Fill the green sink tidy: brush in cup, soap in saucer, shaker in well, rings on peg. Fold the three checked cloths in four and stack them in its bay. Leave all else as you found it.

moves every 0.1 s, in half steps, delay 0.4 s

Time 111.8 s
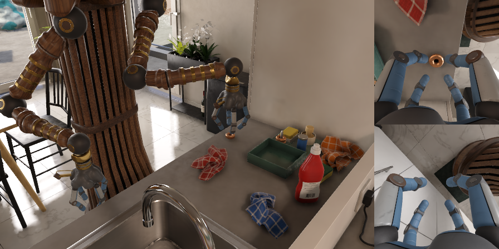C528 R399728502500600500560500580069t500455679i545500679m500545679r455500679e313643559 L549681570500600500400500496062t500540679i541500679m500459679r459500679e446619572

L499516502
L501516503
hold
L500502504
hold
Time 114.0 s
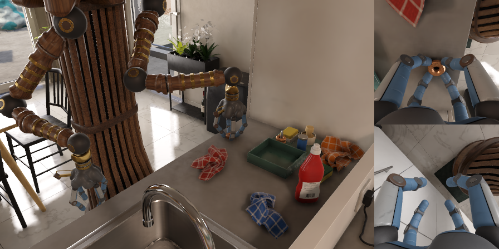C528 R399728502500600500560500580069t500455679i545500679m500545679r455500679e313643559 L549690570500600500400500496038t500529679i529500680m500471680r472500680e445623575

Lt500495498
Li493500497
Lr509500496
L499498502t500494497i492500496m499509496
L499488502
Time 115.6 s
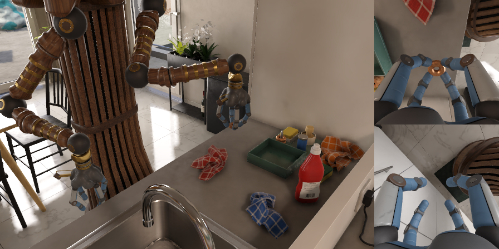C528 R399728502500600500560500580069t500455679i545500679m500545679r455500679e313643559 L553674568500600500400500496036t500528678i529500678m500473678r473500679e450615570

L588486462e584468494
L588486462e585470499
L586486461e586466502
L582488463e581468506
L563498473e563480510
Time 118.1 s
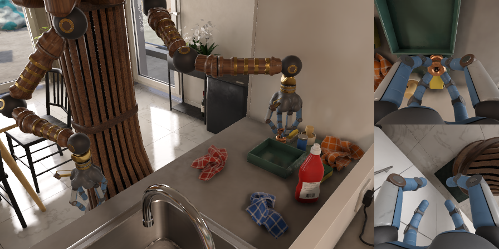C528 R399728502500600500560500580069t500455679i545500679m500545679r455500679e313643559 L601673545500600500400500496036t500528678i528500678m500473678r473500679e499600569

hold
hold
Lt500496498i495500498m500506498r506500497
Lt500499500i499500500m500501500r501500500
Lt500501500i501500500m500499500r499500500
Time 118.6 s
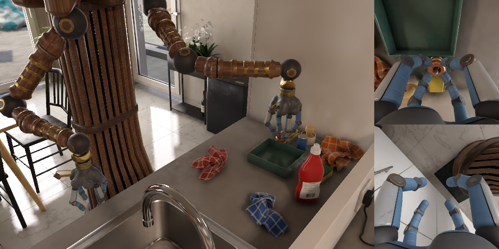C528 R399728502500600500560500580069t500455679i545500679m500545679r455500679e313643559 L601676545500600500400500496036t500528678i528500678m500473678r473500679e499602570

Lt500502500i502500500m500498500r498500500
Lt500502499i502500499m500498499r498500499
Lt500503500i503500500m500497500r497500500
Lt500505500i505500500m500494500r494500500
hold
Lr496500500
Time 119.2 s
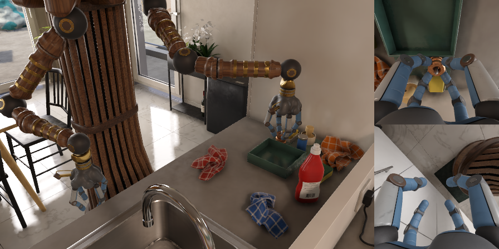C528 R399728502500600500560500580069t500455679i545500679m500545679r455500679e313643559 L601676545500600500400500496039t500530679i530500679m500471679r471500679e499602570

hold
hold
hold
R499494502 L501496503
R499484502e503488499 L501486503e503482499
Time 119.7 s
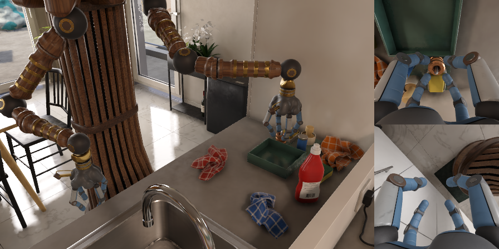C528 R399728502500600500560500580069t500455679i545500679m500545679r455500679e313643559 L601676545500600500400500496051t500535679i535500679m500465679r465500679e499602570

R501472503e504472497 L499472502e501468498
R500460504e502462497 L499458502e500460500
R498450503e501460498 L500450504e501458498
R499450502e501462498 L500450504e501456498
R499458502e502464497 L498456503e502460501
R501462503e502464497 L499462502e502462501
R501460503e504464497 L501462503e502462501
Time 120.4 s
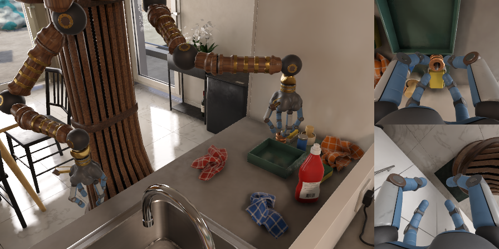C528 R399721502500600500560500580069t500455679i545500679m500545679r455500679e313635559 L601669545500600500400500496051t500535679i535500679m500465679r465500679e499593569

R499460502e504462497 L500460504e502462501
R499462502e504462497 L500460504e502460501
R498460503e502462497 L498460503e502460501
R500460504e501462498 L499462502e502462501
R501460503e504464497 L499460502e502462501
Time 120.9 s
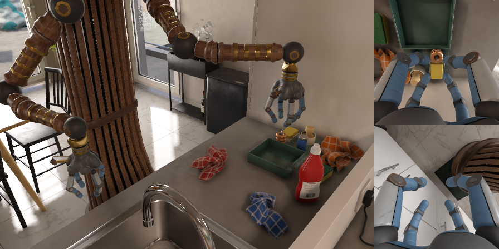C528 R399709502500600500560500580069t500455679i545500679m500545679r455500679e313624559 L601657545500600500400500496051t500535679i535500679m500465679r465500679e499582569

R499464502e504464497 L500462504e502462501
R499472502e504464497 L500472504e503464502
R499486502e505478498 L500486504e503478504
hold
R501498503
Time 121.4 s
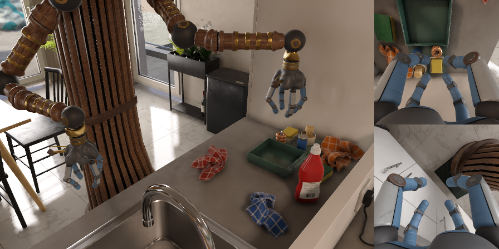C528 R399699502500600500560500580069t500455679i545500679m500545679r455500679e313615559 L601647545500600500400500496051t500535679i535500679m500465679r465500679e499574569

L499496502
L499496502
R500496504t500501500i499500500m500499500r501500500 Lt500499500m500501500r501500500
R510474503t500506500i493500500m500493500r507500500 L474508501500490500500t500496500i496500500m500505500r505500500
R523442504t500512500i488500500m500488500r512500500 L437522497500476500500
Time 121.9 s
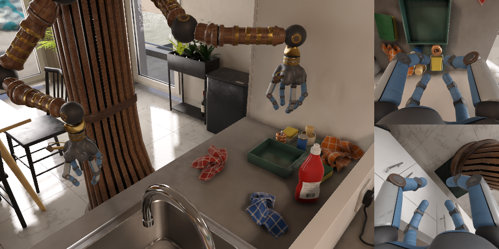C528 R399696502500600500560500580069t500455679i545500679m500545679r455500679e313610559 L601644545500600500400500496051t500535679i535500679m500465679r465500679e500569570

R530428503t500512500i488500500m500488500r512500500 L416530494498468499500t500496500i496500500m500505500r505500500
R531426501t500512500i488500500m500488500r512500500 L413532492500466500500t500496500i496500500m500505500r505500500
R532424504t500505498i492500497m500492497r508500497 L414530493502466501500t500496500i496500500r504500500e421514490
R534424505t500501500i499500500m500499500r501500500 L416532494502468501500t500497500i496500500e422512493
R554448502500490500500t500501500i497500499m500497499r503500499 L416532494500468500500t500498499i496500498m500505498r505500498e422514496
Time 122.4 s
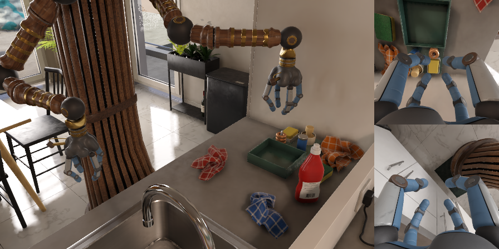C528 R402687502500600500560500580053t500464679i537500679m500537679r463500679e314611557 L592647544500600500401500484044t500532679i532500679m500469679r468500679e487573568

R577480502500478500500t500512495i484500493m500484493r516500493 L416532494500466500500t500500501i500500501m500501500r501500500e423512498
R590496502500472500500t500500501i501500501m500501501r499500501 L414530493499466502500t500499500i498500500m500503499r503500499
R593498502500470500500t500501500i498500500m500498500r502500500 L414530493501468503500t500496499i495500498m500506498r506500498
R593498502500468500500t500507497i490500495m500490495r510500495 L416530494502468501500t500499500i499500500m500499500r499500500
R592498503498470499500t500500501i500500501m500500501r500500501 L416532494500466500500r497500501
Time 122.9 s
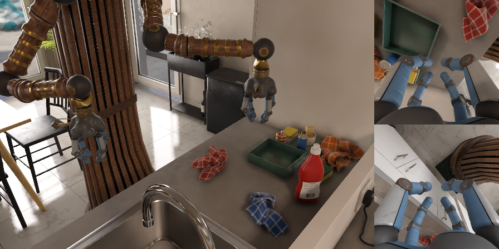C528 R412671502500600500558500582038t500471678i529500678m500529678r471500678e321615551 L570656542501600500410501456034t500527678i528500678m500473679r473500679e469577566

R591498505498470499500t500496502i505500503m500505503r495500503 L430540498500470500500t500502501
R590498502498470499500i510500505m500510505r490500505 L453552501501478503500e472508509
R589498501498472499500t500497501 L469556501501482503500e489508508
R584498501498472499500e581516481 L473554499500484500500e490512510
R579498503497474498500e574514486 L477540501500488500500
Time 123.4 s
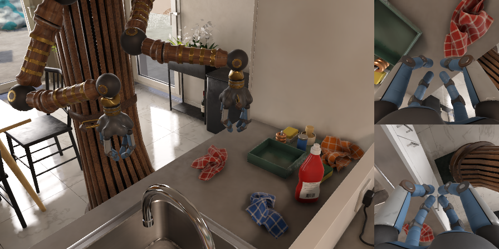C528 R440670502500600501529499596021t500478677i519500675m500519675r481500675e347626534 L545666539501600499431500427032t500526679i526500678m500475678r475500678e444580569

R572498502497476498500 L486518504
R568498501497478496500
R569498500497478496500
R564498499498478499500
R540500502498486499500
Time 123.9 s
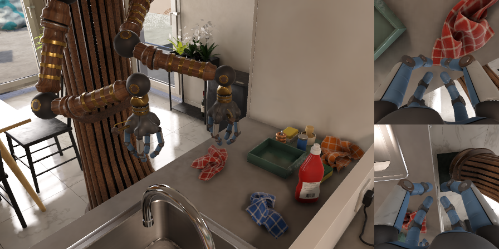C528 R464670502499600501502499600034t500473679i527500679m500527679r473500679e370630527 L537679539500600500443500418033t500527679i526500679m500474678r473500679e440583571

hold
R498496499
R497496501499500497500
hold
hold
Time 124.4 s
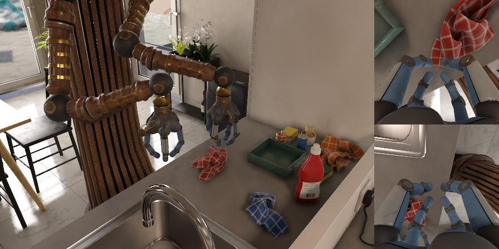C528 R479671502498600501485499599034t500473679i527500679m500527679r473500679e381628520 L537680539500600500443500418033t500527679i526500679m500474678r473500679e440583571

hold
R496500503
R495500502
R495502502
R493504501
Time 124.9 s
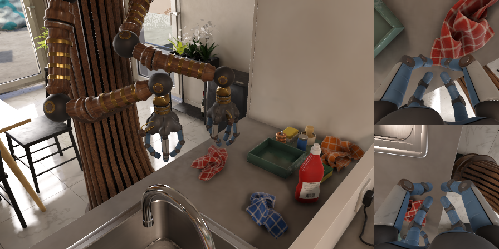C528 R479670501500600500485500599034t500473679i527500679m500527679r473500679e380628520 L537680539500600500443500418034t500527679i526500679m500474678r473500679e440583571

R489504499497502501500
R488504498
R487506499497500501500e492504510
R485508498497500501500e492506514
R485508498497502501500e491504511
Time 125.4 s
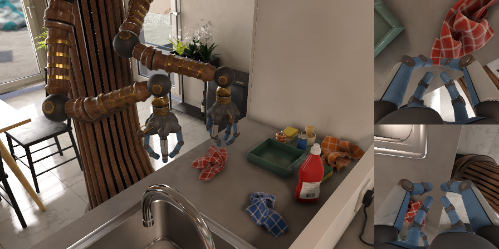C528 R477671501500600500485500599034t500473679i527500679m500527679r473500679e379628520 L537679539500600500443500418034t500527679i526500679m500474678r473500679e440583571

R484508500497502501500e490502510
R482510499497500501500e489504512
R480510498496500503500e488504514
R479510497496502503500e487504516
R479510500496502500500e486506517
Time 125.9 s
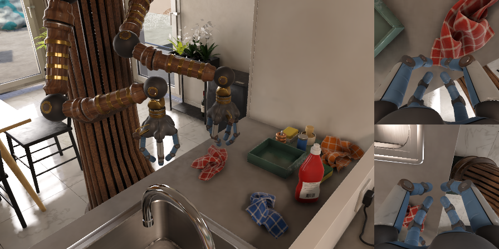C528 R474674500499600498486502599034t500473679i527500679m500527679r473500679e376629523 L537679539500600500443500418034t500527679i526500679m500474678r473500679e441583571

R479510500496502500500e487508520
R478510499496502503500e488506521
R478510499496502503500e490506522
R479510500495502502500e489506524
R479508500e488506525
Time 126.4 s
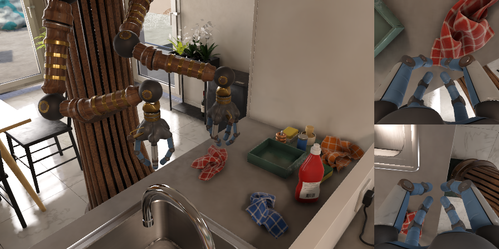C528 R468677498499600495487505599034t500473679i527500679m500527679r473500679e371630528 L537680539500600500443500418034t500527679i526500679m500474678r473500679e441583571

R479508500496500500500e490508526
R481508501495500502500e492508527
R481506501495502502500e495508529
R484506500495502502500e496508532
R484504500495502502500e499508531
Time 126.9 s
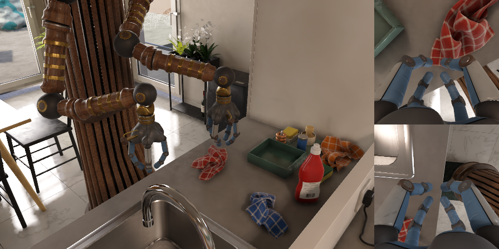C528 R462680497498600491489509599034t500473679i527500679m500527679r473500679e366632536 L537679539500600500443500418034t500527679i526500679m500474678r473500679e441583571

R486502501493502501500e499508531
R487502499494502499500e500508532
R488500498496502500500e502508533
R489498499493502501500e505508532
R493498501493500501500e507508533
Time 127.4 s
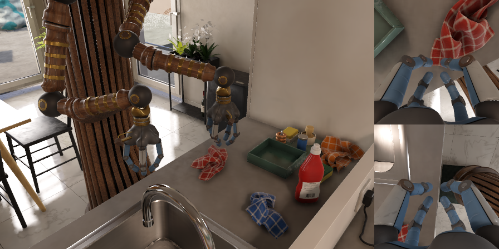C528 R457682496497599486490513599034t500473679i527500679m500527679r473500679e364634543 L537679539500600500443500418034t500527679i526500679m500474678r473500679e441583571

R495496502494500499500e509508533
R497494501e510508531
R501494503497500498500e516508529
R508494507497500498500e517506530
R511492509497498498500e521506528
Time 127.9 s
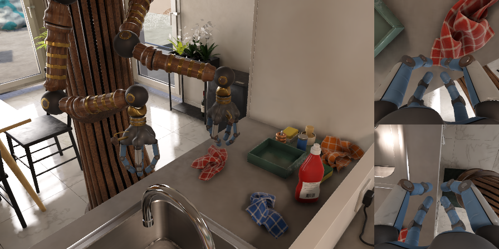C528 R454683495498598480491519598034t500473679i527500679m500527679r473500679e364636552 L537680539500600500443500418034t500527679i526500679m500474678r473500679e441583571

R516490512497496496500e522506526
R521490512498496495500e523508524
R525488512501496494500e527506522
R528486511501494494500e529506521
R533484511501494494500e529504518
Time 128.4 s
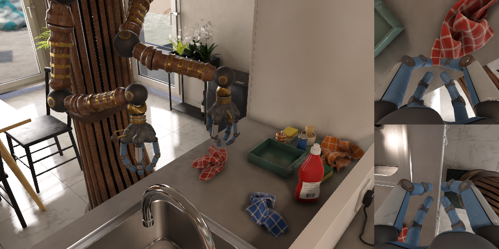C528 R456681495500597477491523597034t500473679i527500679m500527679r473500679e367637560 L537679539500600500443500418034t500527679i526500679m500474678r473500679e441583571

R534484510499494493500e529504514
R533482507500494491500e529504514
R534480505500494491500e531504510
R532478504499494493500e528502507
R531476501498494492500e528502504
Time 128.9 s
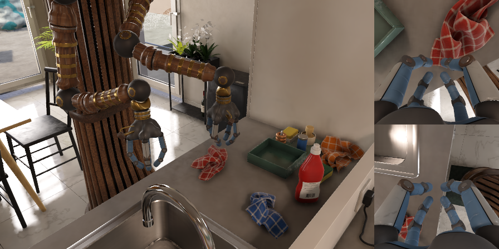C528 R465678498508597478487523597034t500473679i527500679m500527679r473500679e375639567 L537679539500600500443500418034t500527679i526500679m500474678r473500679e441583571

R531476499497494494500e528502504
R530476496497494494500e527502501
R528476495497494494500e525502500
R524476495497494494500e522502498
R523476492497496494500e521500496
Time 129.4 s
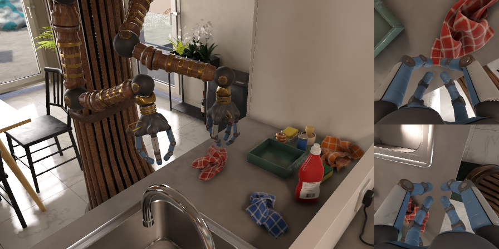C528 R474672498516596478483525595034t500473679i527500679m500527679r473500679e382640569 L537680539500600500443500418034t500527679i526500679m500474678r473500679e441583571

R523476492497496494500e521500496
R520476493496496495500e521500496
R517478491496496495500e519500495
R517478491496496495500
R514480492496496495500
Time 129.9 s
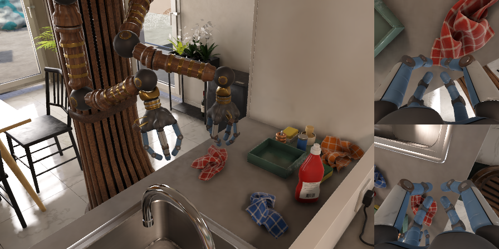C528 R481666496522595476480528594034t500473679i527500679m500527679r473500679e387640569 L537679539500600500443500418034t500527679i526500679m500474678r473500679e441583571

R513480493496496495500
R511482492
R510484494497498498500
R508486493497498498500
R507488495497498498500
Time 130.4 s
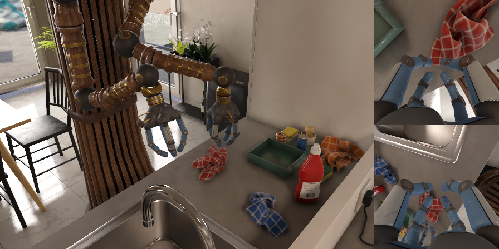C528 R486660492528592474478533592034t500473679i527500679m500527679r473500679e392640567 L537679539500600500443500418034t500527679i526500679m500474678r473500679e441583571

R504490497
R503492499498500499500
R503492499498500499500
hold
hold
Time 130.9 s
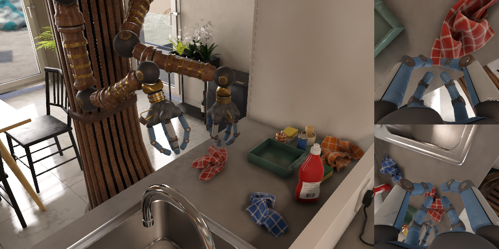C528 R489657490530591472477535591034t500473679i527500679m500527679r473500679e394640566 L537679539500600500443500418034t500527679i526500679m500474678r473500679e441583571

R501498503
hold
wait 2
Le502514508
L501498503e503538523
Le504554534
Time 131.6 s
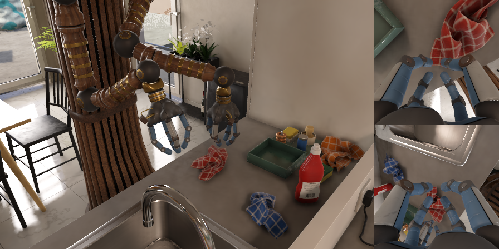C528 R490656489530591471477536590034t500473679i527500679m500527679r473500679e395640565 L537679539500600500443500418034t500527679i526500679m500474678r473500679e441583571

Le506556538
Le511554538
R499498502 Le514554540
Le517552539
Le520548539
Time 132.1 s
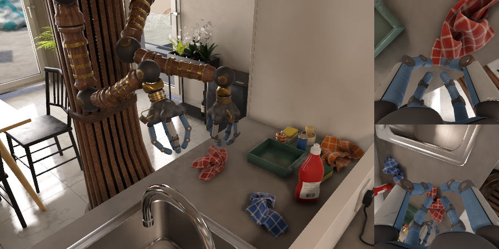C528 R490656489530591471477536590034t500473679i527500679m500527679r473500679e395640565 L537679539501600501443501418034t500527679i526500679m500473678r473500679e441593578

Le522544538
Le524542539
Le527540538
Le529536539
Le530534537
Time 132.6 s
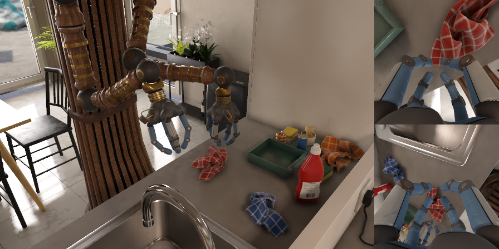C528 R490656489530591471477536590034t500473679i527500679m500527679r473500679e395640565 L537679539501600501443501418034t500527679i526500679m500473678r473500679e444605587

Le531530535
Le532528534
Le533524532
Le533522532
Le532520529
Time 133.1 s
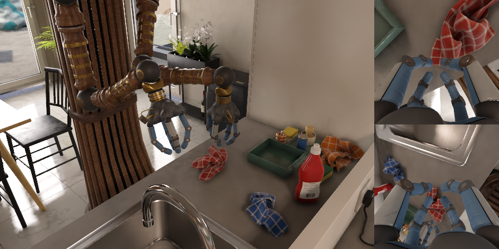C528 R490656489530591472477536590034t500473679i527500679m500527679r473500679e395640565 L537679539501600501443501418034t500527679i526500679m500473678r473500679e451616598

Le530518528
Le531516526
Le530514524
Le530512524
hold
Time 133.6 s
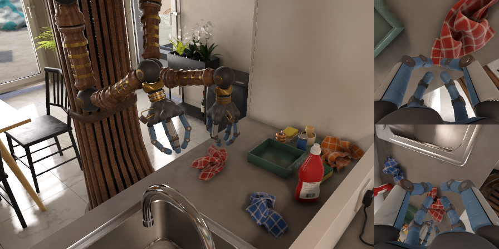C528 R490656489530591472477536590034t500473679i527500679m500527679r473500679e395640565 L537679539501600501443501418034t500527679i526500679m500473678r473500679e459623608

hold
hold
hold
L497516501
L496532500497498501500
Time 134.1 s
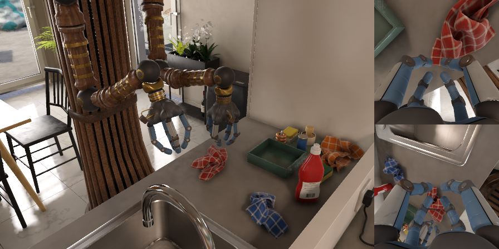C528 R490656489530591471477536590034t500473679i527500679m500527679r473500679e395640565 L537679539501600500443501418034t500527679i526500679m500473678r473500679e466627614

L494538499
L496534500
L497524501
L498512503
L499508502
L499508502
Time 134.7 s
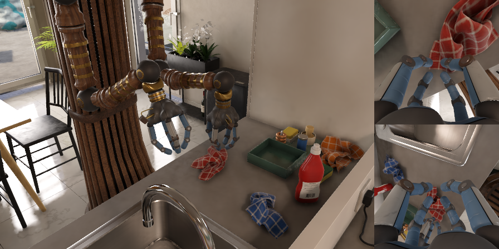C528 R490656489530591471477536590034t500473679i527500679m500527679r473500679e395640565 L536685538500600499444499417034t500527679i526500679m500473678r473500679e466628615

L501506503
L500506504
hold
hold
hold
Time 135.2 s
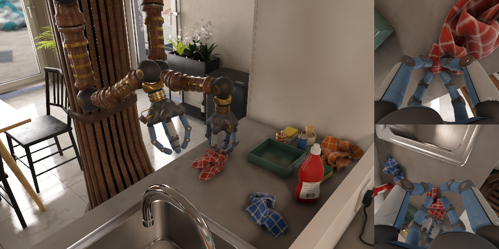C528 R490656489530591471477536590034t500473679i527500679m500527679r473500679e395640565 L536690538500600499444499417034t500527679i526500679m500473678r473500679e466628616

Lt500495500i495500500m500504500r504500500
hold
Lt500495500r504500500
Lt500495500i495500500m500504500r504500500
Lt500495500i496500500m500504500r504500500
Lt500495500i495500500r504500500
Lt500495500i495500500m500504500r505500500
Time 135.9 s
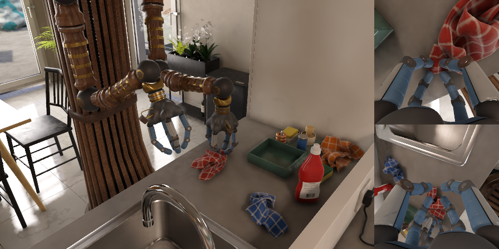C528 R490656489530591471477536590034t500473679i527500679m500527679r473500679e395640565 L536691538500600499444499417026t500522679i522500679m500477678r477500678e466628616

Lt500495500i495500500m500504500
Lt500495500i495500500m500504500r505500500
Lt500494500i494500500m500505500r506500500
Lt500495500i494500500m500505500r506500500
Lt500494500i494500499m500505500r507499499
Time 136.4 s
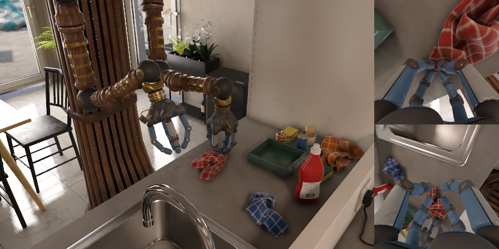C528 R490656489530591471477536590034t500473679i527500679m500527679r473500679e395640565 L536690538500600499444499417014t500515679i517500679m500481679r482500679e466628616

Lt500493500m500506500r508500499
Lt500492499i498500498m499507499r509500498
Lt500493499m500503499r510500500
Lt500496498i497501498r511500498
Lt500488494i485502493m499515492r516500490
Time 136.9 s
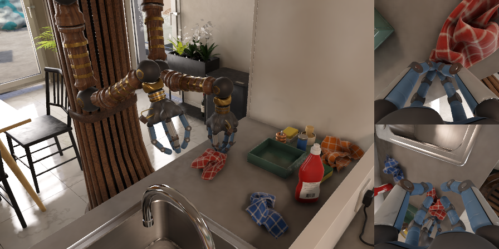C528 R490656489530591471477536590034t500473679i527500679m500527679r473500679e395640565 L536690538500600499444499417003t500509680i512500680m501486680r486500681e466628616

Lt500478488i474501485m499525485r526501480
L500510504t500472483i467501477m500533477r535501472
hold
Lm500530479r535502475
hold
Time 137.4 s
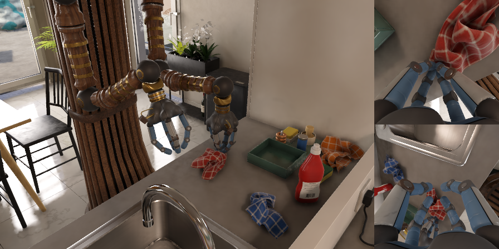C528 R490656489530591471477536590034t500473679i527500679m500527679r473500679e395640565 L535690538500600499444499417000t500507682i511499680m500490679r489499683e466628616

hold
L502502505
L502496505
L500490504
L498486503
L498486503
L503486504499498502500
L510486510494492506500
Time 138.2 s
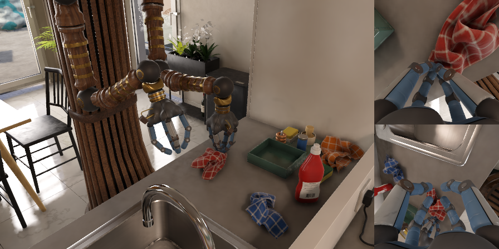C528 R490656489530591471477536590034t500473679i527500679m500527679r473500679e395640565 L536689538500600499444499417000t500505682i511498680m500491679r489498682e466628616

L517484519491486511500
L521484523489484512500
L522484522488484514500t500493495i489501495m500509496r513502493
L521486523488482514500t500494494r513502492
L518486521488484514500i488501494m500510495r515502492
